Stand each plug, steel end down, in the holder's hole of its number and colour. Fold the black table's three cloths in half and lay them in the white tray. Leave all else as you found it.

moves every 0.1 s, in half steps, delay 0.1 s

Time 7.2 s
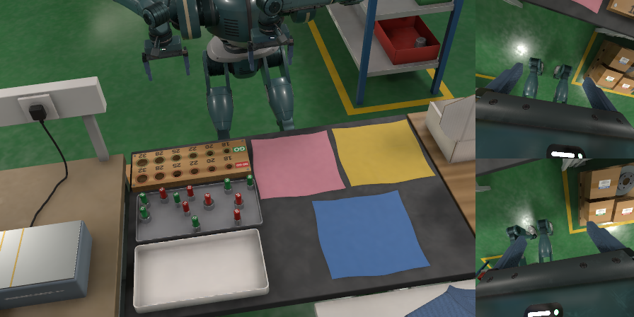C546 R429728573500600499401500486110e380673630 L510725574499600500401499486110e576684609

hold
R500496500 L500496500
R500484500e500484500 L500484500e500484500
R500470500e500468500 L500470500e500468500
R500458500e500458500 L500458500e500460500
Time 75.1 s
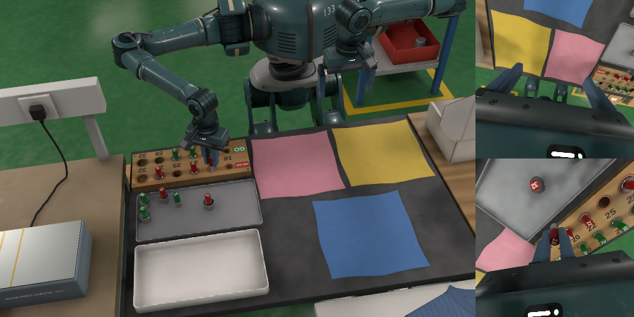C546 R465746492499600500410499543016e411683543 L554695497499600500401499486110e619654532

R540506554501526499500
R528516540500518500500
R515528522500510500500
R507536510
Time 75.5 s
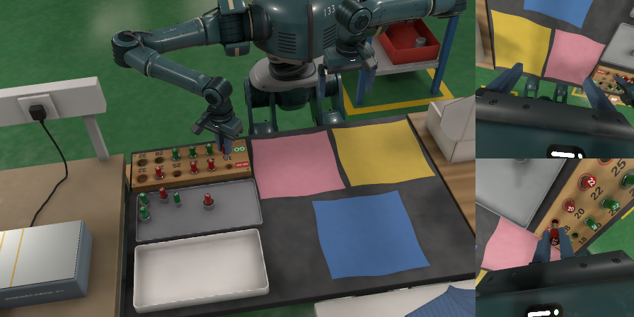C546 R473748503500600500419500559016e411682543 L554695497499600500401499486110e619654532

R503538503
R501532501
R500522500
R500512500
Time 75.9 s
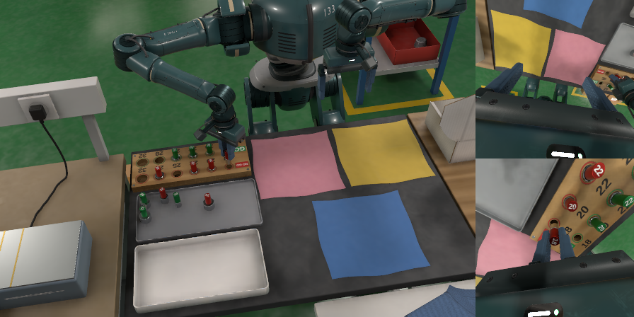C546 R474755504500600500420500561016e411684542 L554695497499600500401499486110e619654532

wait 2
R500500500
hold
R500500500500502500500
R500500500
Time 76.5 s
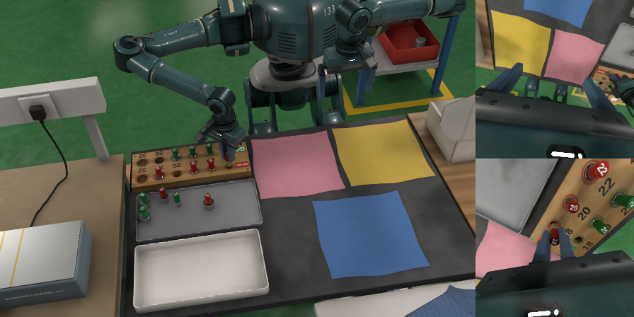C546 R474757504500600500420500560016e411684541 L554695497499600500401499486110e619654532

R500502500
R500504497
R500508497
R500510500
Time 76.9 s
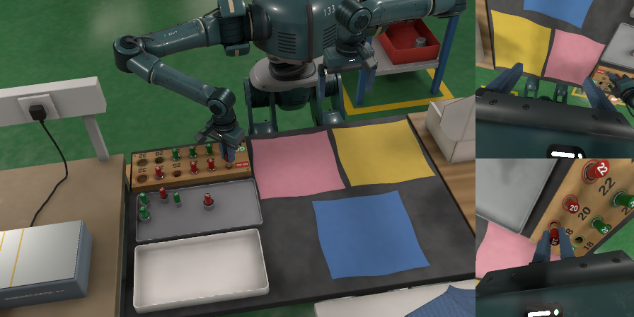C546 R474758504500600500421500561016e412684541 L554695497499600500401499486110e619654532

R500510500
R500510500
R500512500
R500512500
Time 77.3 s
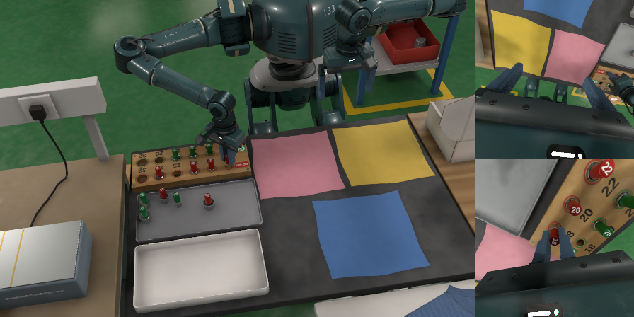C546 R474760504500600500421500561016e412685540 L554695497499600500401499486110e619654532

R500510500
R500506500
hold
R500500500
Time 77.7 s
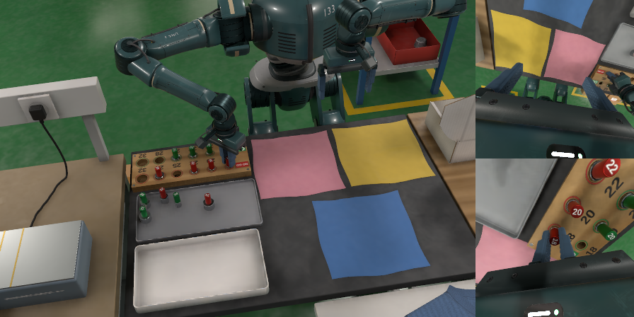C546 R474762504500600500421500561016e412686540 L554695497499600500401499486110e619654532

hold
hold
R500500500500500500524
hold
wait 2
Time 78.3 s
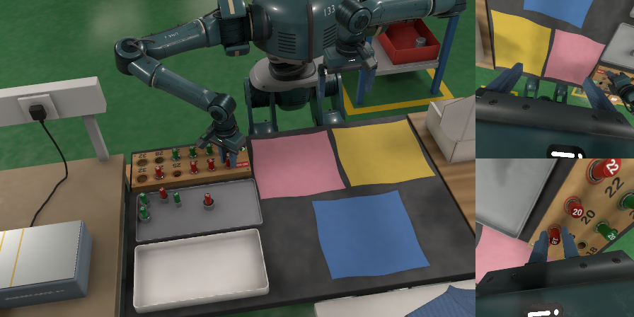C546 R474762504500600500421500561029e412686540 L554695497499600500401499486110e619654532

hold
hold
R500494500
R500486500
R500472500
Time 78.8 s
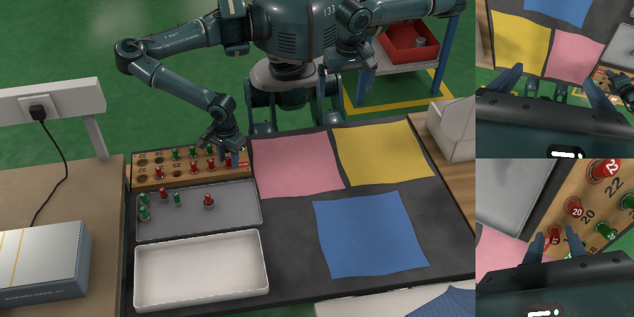C546 R474762504500600500421500561040e412686540 L554695497499600500401499486110e619654532

R500456500
R494450495500502500500
R482456484500508500500
R466472471500516500500
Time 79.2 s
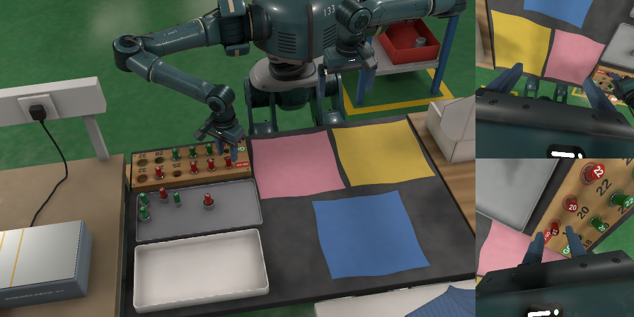C546 R474753504500600500421500562040e411684542 L554695497499600500401499486110e619654532

R453488462500524500500e493496516
R446496452500528500500
R442500448500530500500
R440502450501530501500
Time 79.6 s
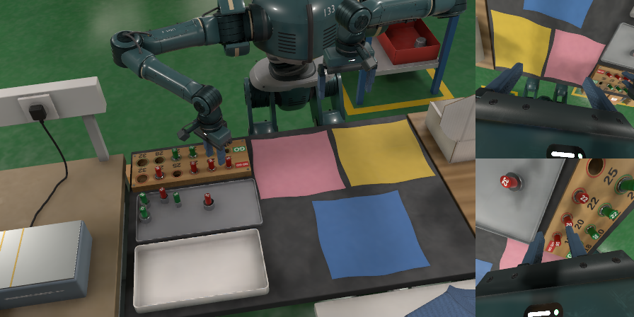C546 R464749496500600500432500574040e409684546 L554695497499600500401499486110e619654532

R442502448500530500500
R442502448499530501500
R442502448499530501500
R443504450499528501500
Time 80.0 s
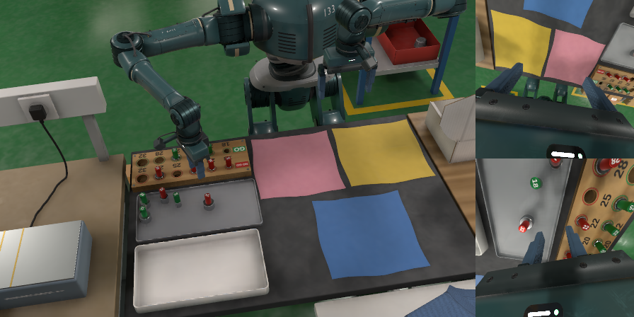C546 R451750485500600500451500587040e409684546 L554695497499600500401499486110e619654532

R446504452499528501500
R455510461500524500500
R469520474500516500500
R484528485499508501500
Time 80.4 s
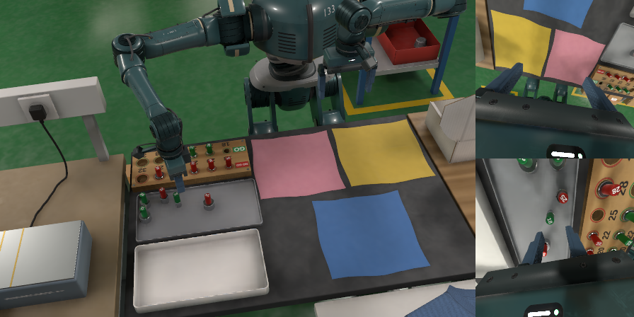C546 R439751475501600500470500595040e411684543 L554695497499600500401499486110e619654532

R494534495e504500493
R499536499
R500536500500500500500
R501532501
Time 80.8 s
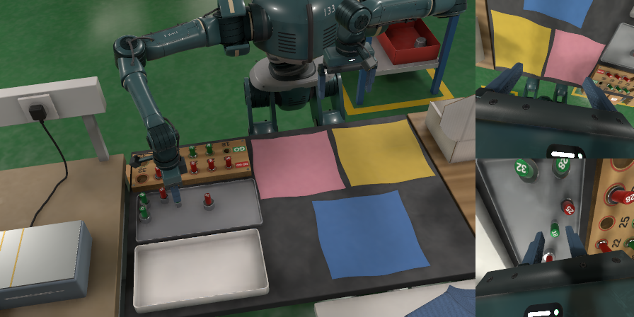C546 R437758473500600500474500596040e412685541 L554695497499600500401499486110e619654532

R500522500
R499512501
hold
R500500500
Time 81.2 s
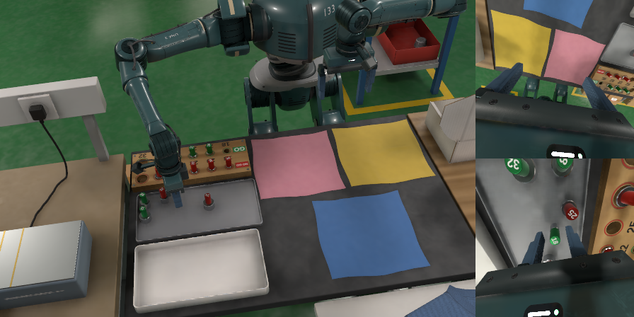C546 R437763473500600500474500597040e412686540 L554695497499600500401499486110e619654532

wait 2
R500500500500500500495
hold
R500500500500500500495
hold
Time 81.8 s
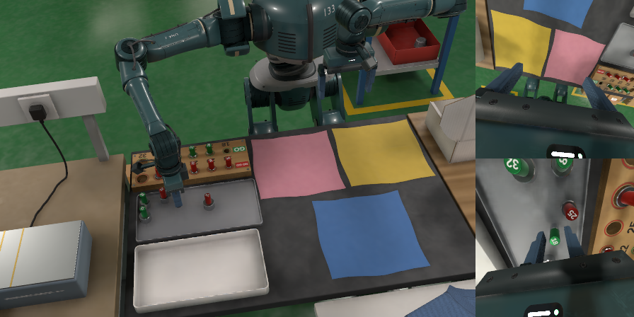C546 R437763473500600500474500597035e412686540 L554695497499600500401499486110e619654532

R500500500500500500495
hold
R500500500500500500495
hold
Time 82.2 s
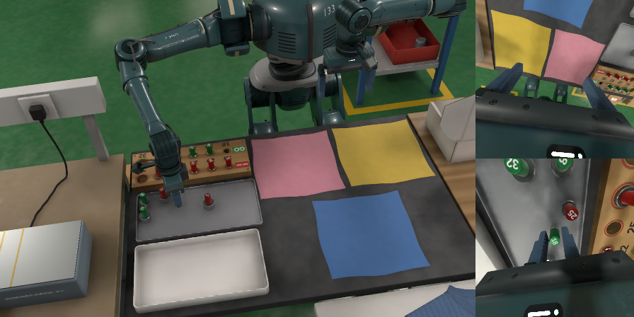C546 R437763473500600500474500597025e412686540 L554695497499600500401499486110e619654532

R500500500500500500495
hold
R500500500500500500495
hold
R500500500500500500495
R500500500500500500504
R500494500
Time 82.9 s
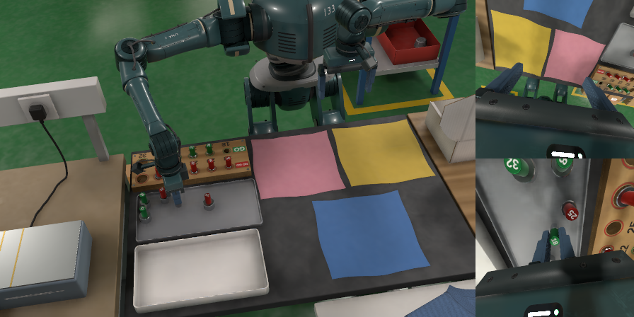C546 R437763473500600500474500597016e412686540 L554695497499600500401499486110e619654532

R500486500
R500470500
R500454500
R501444501
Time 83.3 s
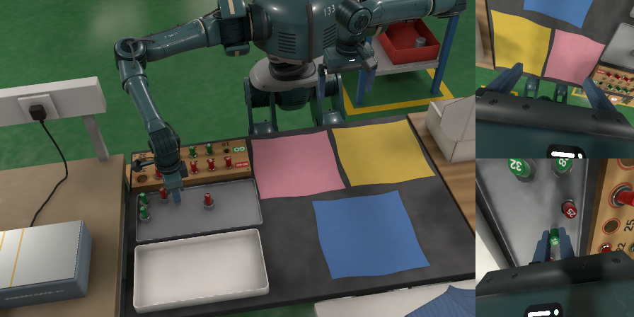C546 R437760473500600500474500597016e412686541 L554695497499600500401499486110e619654532

R506442505500498500500
R515452519500494500500
R527468539500490500500
R539482555500486500500
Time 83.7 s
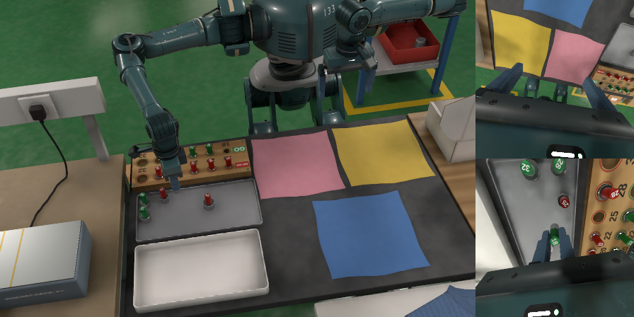C546 R439748475500600500472500596016e410684544 L554695497499600500401499486110e619654532

R549492568500482500500
R554498577503480500500
R555500579501480499500
R555500579501480499500
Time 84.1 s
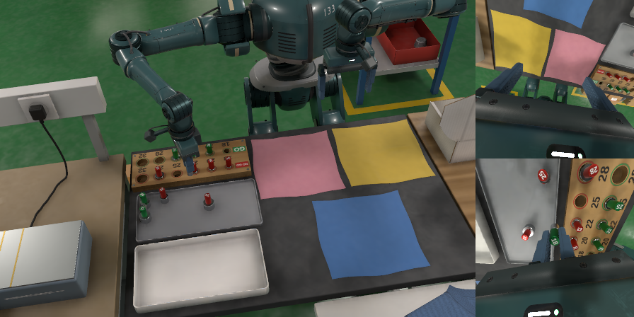C546 R449746489500600500460500591016e407686551 L554695497499600500401499486110e619654532

R555500576501478499500
R555500576501478499500
R555500579501480499500
R551504575501482501500
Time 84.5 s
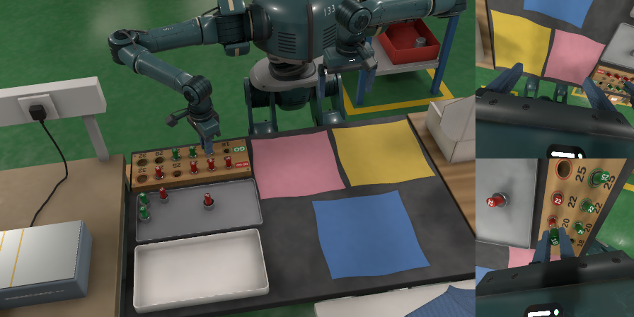C546 R461746506500600499445501584016e405688556 L554695497499600500401499486110e619654532

R546508565501482501500
R534516548501486499500
R519528526e501496496
R509536511501498499500
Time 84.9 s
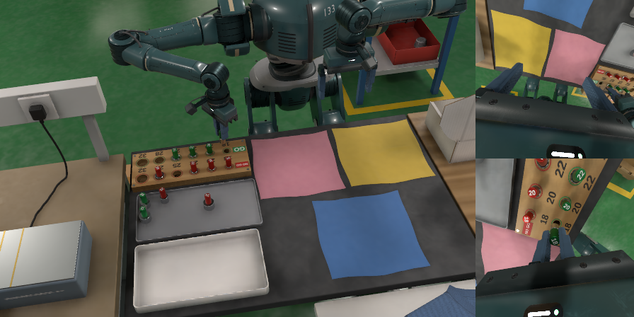C546 R471748520499600500435500576016e405688555 L554695497499600500401499486110e619654532

R503538503
R500534500
R500522500
R500512500
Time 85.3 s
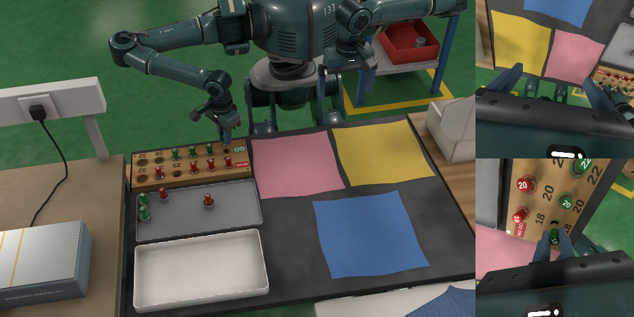C546 R472756521500600500434500575016e406688554 L554696497499600500401499486110e620654532

hold
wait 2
R500500500
R500502500
R500504500
